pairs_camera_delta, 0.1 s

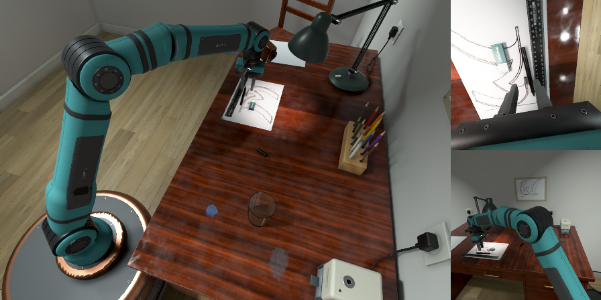R 95 -277 1043, -5 58 81, -97 -21 10, 32. Camera 726, 0 -59 -81

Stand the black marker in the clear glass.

position x=-7 y=-17 z=+13 rotation rx=+0.3 ry=-1.0 rz=+0.5
